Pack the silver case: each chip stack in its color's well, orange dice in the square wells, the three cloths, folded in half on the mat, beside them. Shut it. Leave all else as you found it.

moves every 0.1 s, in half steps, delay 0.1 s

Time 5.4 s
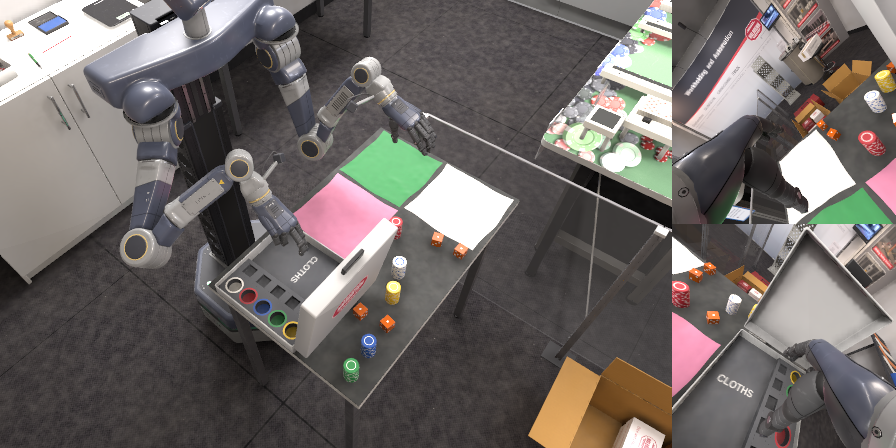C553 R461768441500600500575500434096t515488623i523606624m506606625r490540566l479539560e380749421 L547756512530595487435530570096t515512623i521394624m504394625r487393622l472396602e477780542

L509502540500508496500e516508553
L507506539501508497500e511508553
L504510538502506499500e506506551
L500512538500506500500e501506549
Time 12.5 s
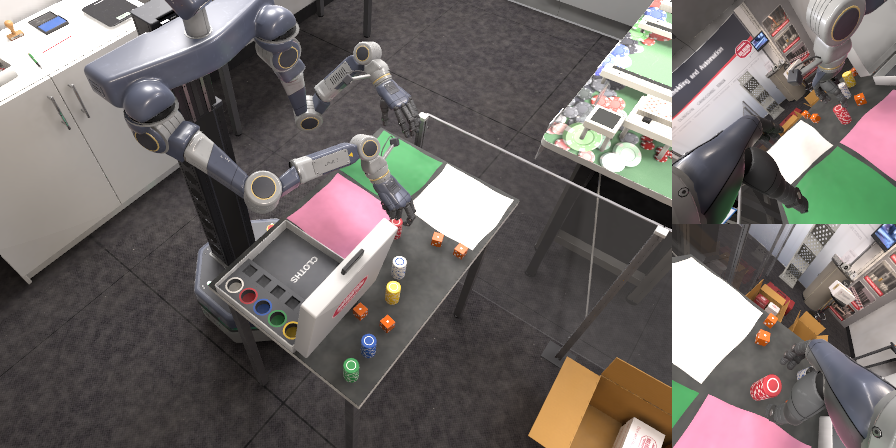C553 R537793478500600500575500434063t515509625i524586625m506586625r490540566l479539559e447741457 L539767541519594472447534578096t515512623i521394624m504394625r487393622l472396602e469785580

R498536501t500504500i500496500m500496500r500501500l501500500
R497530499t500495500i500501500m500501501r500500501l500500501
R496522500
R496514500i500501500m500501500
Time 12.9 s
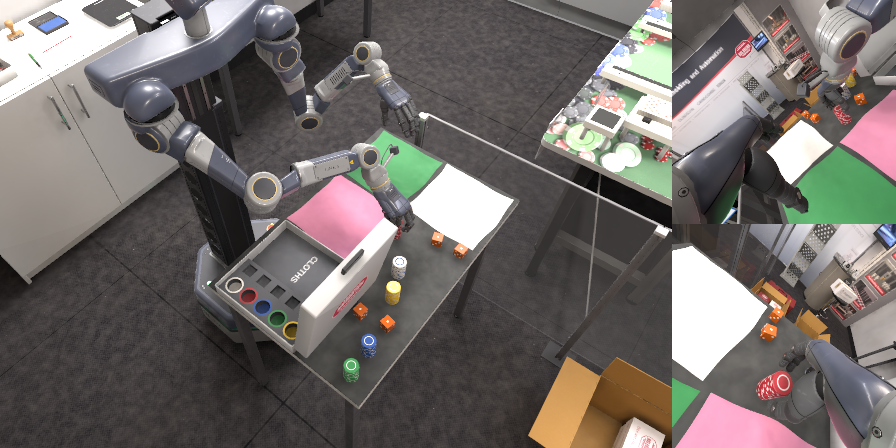C553 R537801478500600500575500434054t515513625i524582626m506582625r490540566l479539559e446745459 L539767541519594472447534578096t515512623i521394624m504394625r487393622l472396602e469785580

R497506499t500499500
hold
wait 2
Rt500505500i500495500m500495500
hold
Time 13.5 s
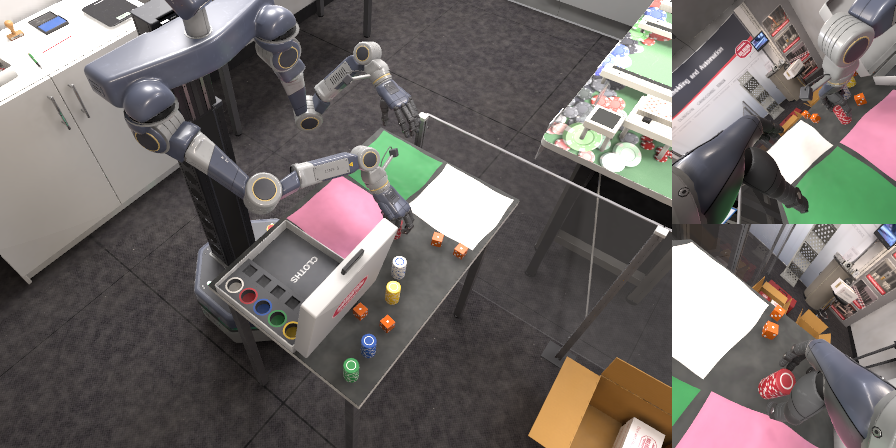C553 R537803478500600500575500434056t515511624i524582626m506582625r490540566l479539559e446746459 L539767541519594472447534578096t515512623i521394624m504394625r487393622l472396602e469785580

Rt500505500i500495500m500495500
Rt500504500i500495500m500495500
Rt500504500i500495500m500495500
Rt500504500i500495500m500495500
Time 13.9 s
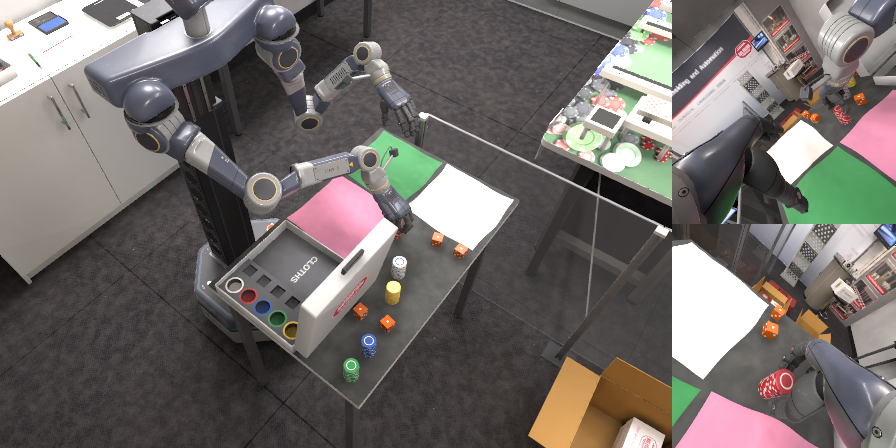C553 R537803478500600500575500434045t515516625i524576626m506576625r490540566l479539559e446746459 L539767541519594472447534578096t515512623i521394624m504394625r487393622l472396602e469785580

Rt500504500i500495500m500499500
Rt500504500i500495500m500501500
Rt500505500i500494500m500501500
Rt500505500i500500499
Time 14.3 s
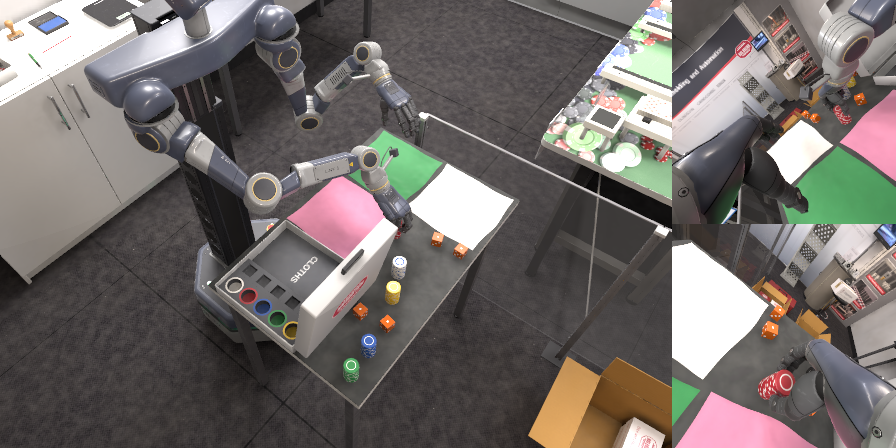C553 R537802478500600500575500434036t515521625i524571626m506574625r490540566l479539559e446746459 L539767541519594472447534578096t515512623i521394624m504394625r487393622l472396602e469785580

Rt500503499i500497499m500498499
Rt500509498i499493499m500494499r500500498l500500498
Rt501515496i499488498m500491498r500500497l501500497
Ri499490498m500493498r500500497
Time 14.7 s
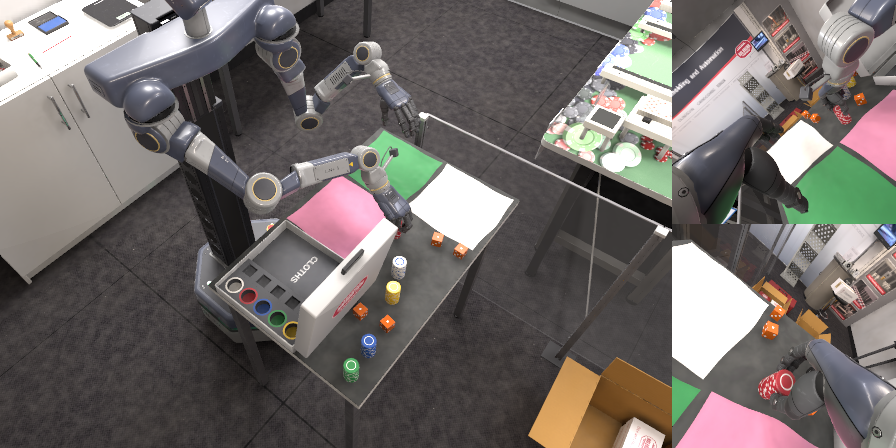C553 R537803478500600500575500434033t515523624i524570626m506573625r490540566l478539559e446746459 L539767541519594472447534578096t515512623i521394624m504394625r487393622l472396602e469785580

Rt501514497r500500497l501501497
Rr500500497
Rr500500497l500500498
Rt502514497r500500497l500500498
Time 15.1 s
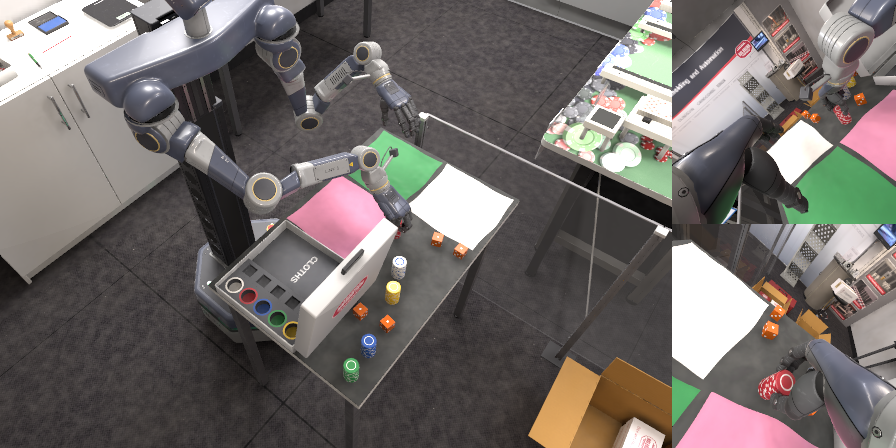C553 R537803478500600500575500434032t515524624i524569626m506572625r490540561l479540555e446746459 L539767541519594472447534578096t515512623i521394624m504394625r487393622l472396602e469785580

hold
R496488500r500501497l500501498
R494470501e504486491
R490446498t502515496l500501498e503478480
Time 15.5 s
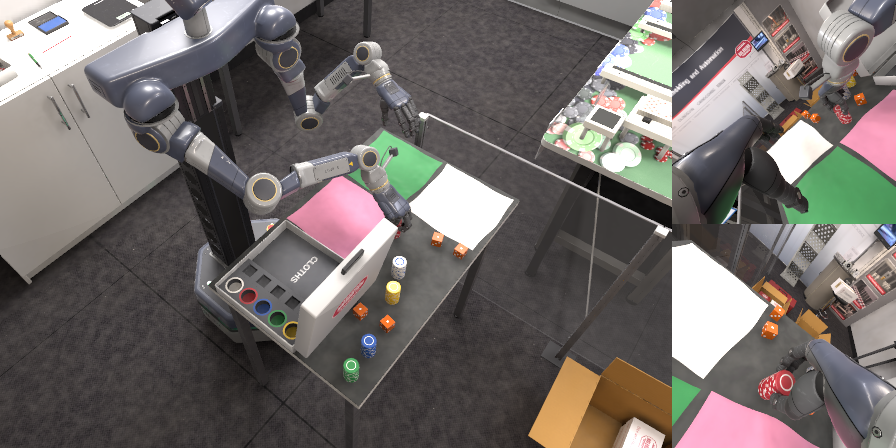C553 R537801478500600500575500434032t515524624i524569626m506572625r490541558l479540553e446745459 L540767541519594472447534578096t515512623i521394624m504394625r487393622l472396602e469785580

R481426494500498500500t502518495i498490497m500493498r499501499e496476471
R463428485500494500500t502520495i498489497m500492498l500501499e482484455
R441450472500490500500i498488497r500501499e462500439
R424474462500486500500r500502499e444514430
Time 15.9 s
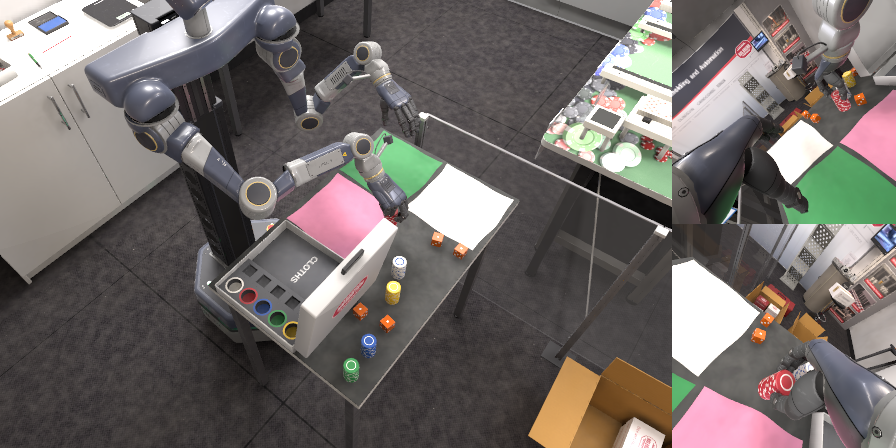C553 R531787476501600500577499437031t516524624i524569625m506572625r490541557l478541551e444741451 L540767541519594472447534578096t515512623i521394624m504394625r487393622l472396602e469785580

R420488458501484502500t502520494
R420496458501482502500
R419498461500482500500
R419498461500484500500e418518450
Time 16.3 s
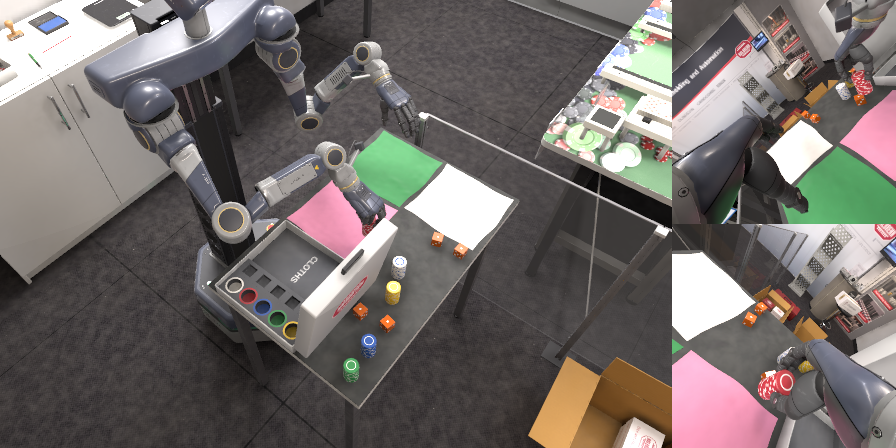C553 R514785466501600500585499447031t516524624i524569626m506572625r490543556l478542551e429746436 L539767540519594472447534578096t515512623i521394624m504394625r487393622l472396602e469785580

R420498458501484502500e416512455
R420498458501484502500e411512463
R418498459501484502500e408510469
R420496458500484500500e404508475
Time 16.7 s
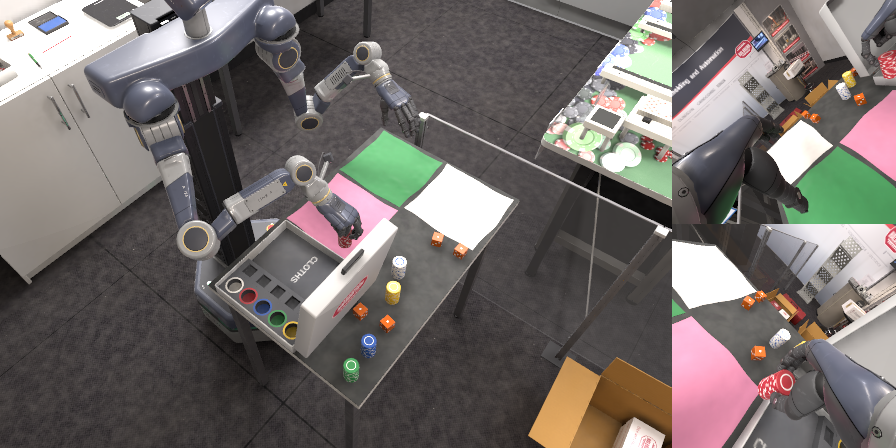C553 R496785457500600500591500458031t516524624i524569626m506572625r490543556l478542551e410750426 L539767541519594472447534578096t515512623i521394624m504394625r487393622l472396602e469785580

R421498460500484500500e400506481
R421498460501484502500e400500489
R421496460501482502500e399496496
R421496460500482500500e395494502
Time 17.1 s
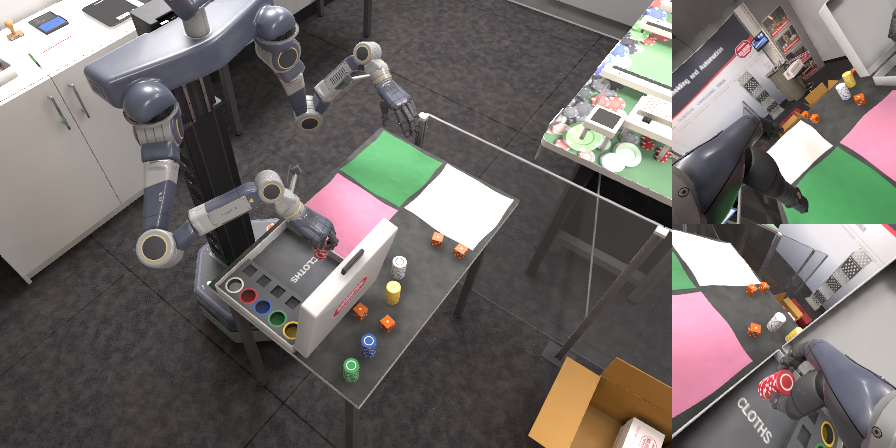C553 R479785447500600500595500469031t516524624i524569626m506572625r490543556l478542551e387751422 L539767541519594472447534578096t515512623i521394624m504394625r487393622l472396602e469785580

R420496458500484500500e397490510
R422496457500484500500e399484518
R423498459500484500500e404480523
R421498460500484500500e409478529
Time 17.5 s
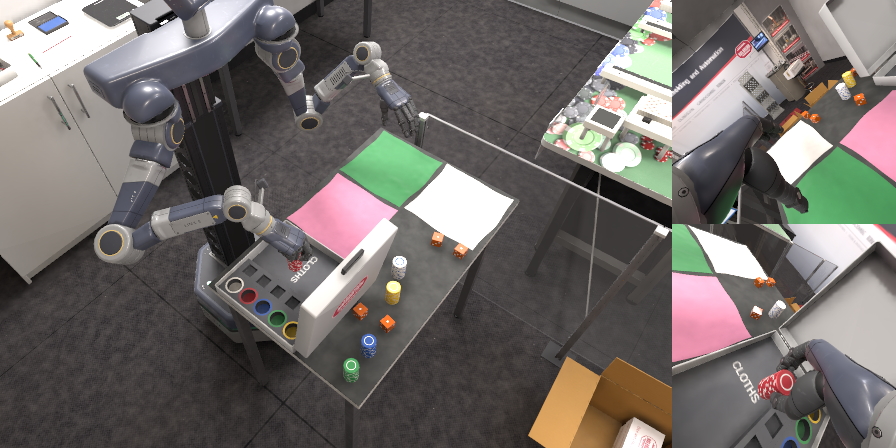C553 R462784438501600500598499482031t516524624i524569626m506572625r490543556l478542551e363749424 L539767540519594472447534578096t515512623i521394624m504394625r487393622l472396602e469785580

R421498460501484502500
R422500462501484502500
R422506462500486500500
R429516467500490500500
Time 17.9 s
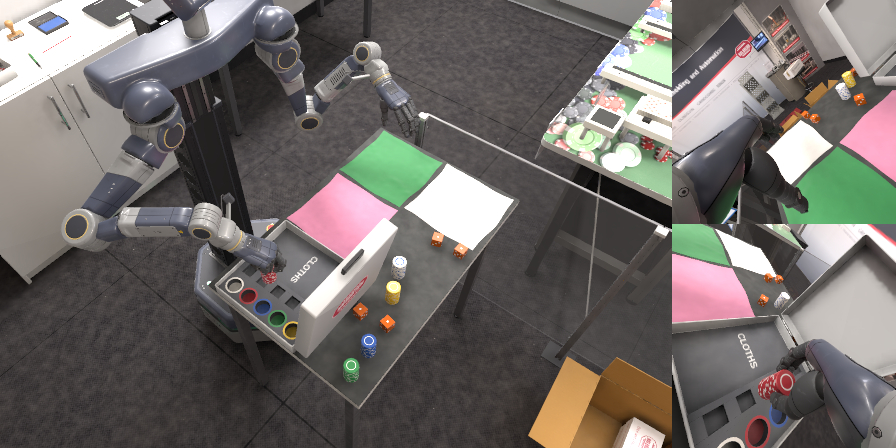C553 R444785428500600500600500494031t516524624i524569626m506572625r490543556l478542551e343745432 L539767540519594472447534578096t515512623i521394624m504394625r487393622l472396602e469785580

R442526476498494501500
R459530485498496501500e474502532
R472526490e481500521
R482516496
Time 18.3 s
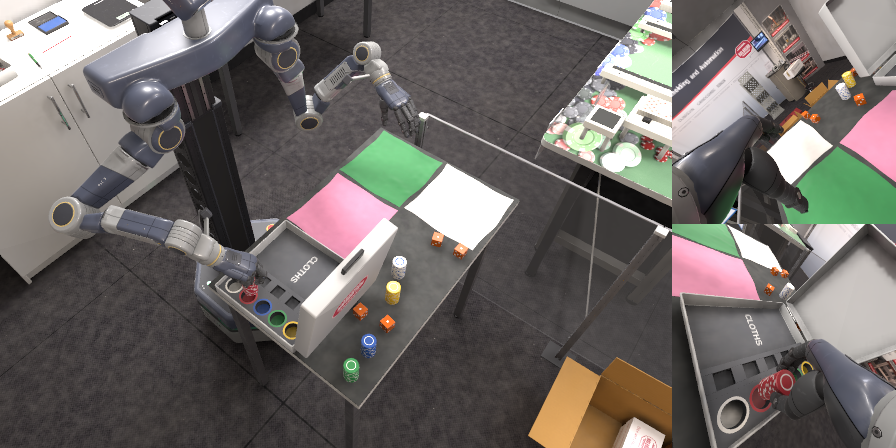C553 R433791423500600500600500498031t516524624i524569626m506572625r490543556l478542551e333745442 L539767540519594472447534578096t515512623i521394624m504394625r487393622l472396602e469785580

hold
hold
R498498501
hold
hold
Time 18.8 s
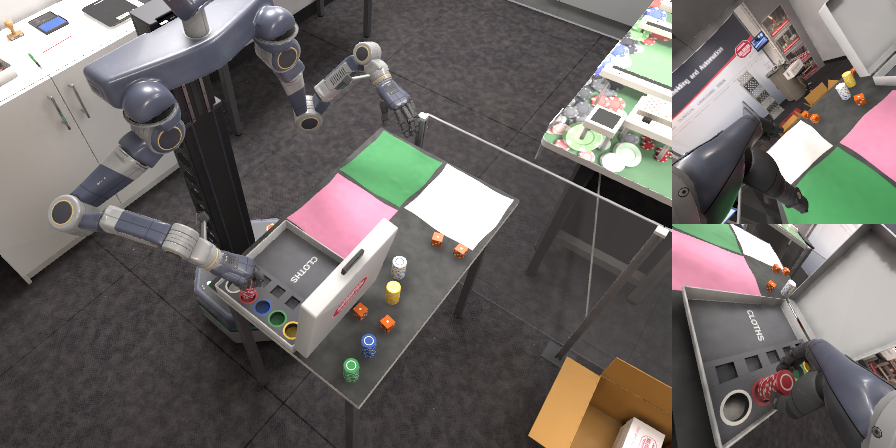C553 R431792422500600500600500498031t516524624i524569626m506572625r490543556l478542551e331745443 L539767540519594472447534578096t515512623i521394624m504394625r487393622l472396602e469785580

hold
hold
R502498504
hold
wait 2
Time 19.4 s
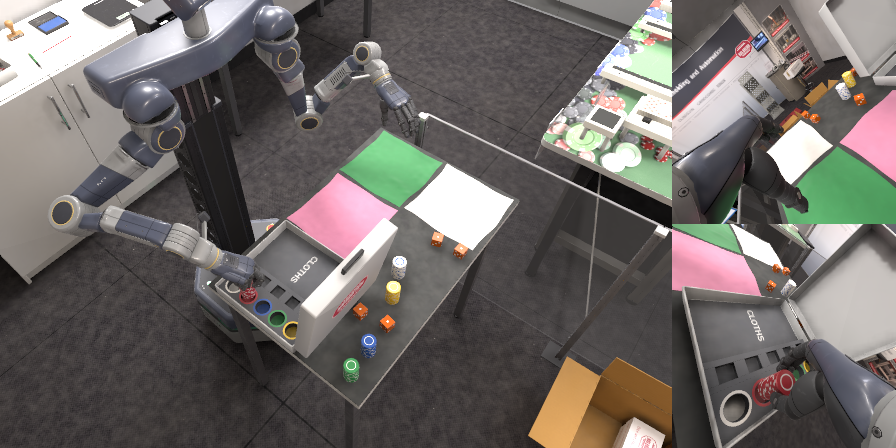C553 R432792423500600500600500498031t516524624i524569626m506572625r490543556l478542551e332745443 L539767540519594472447534578096t515512623i521394624m504394625r487393622l472396602e469785580

R496504502
R496510500
R496510500
R498508501
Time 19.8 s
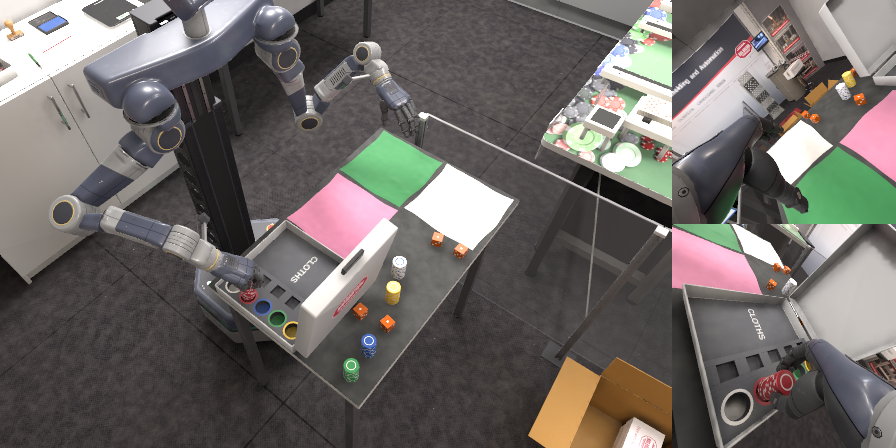C553 R431794422500600500600500498031t516524624i524569626m506572625r490543556l478542551e331746444 L539767540519594472447534578096t515512623i521394624m504394625r487393622l472396602e469785580

R498504501
hold
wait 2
R499500503
hold
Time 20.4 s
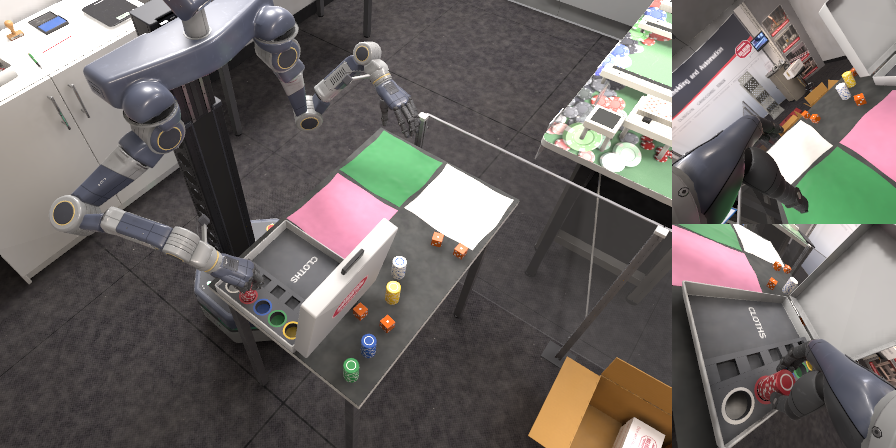C553 R431795422500600500600500498031t516524624i524569626m506572625r490543556l478542551e331747444 L539767540519594472447534578096t515512623i521394624m504394625r487393622l472396602e469785580

R501502502
R501504502
R499506503
R498506501
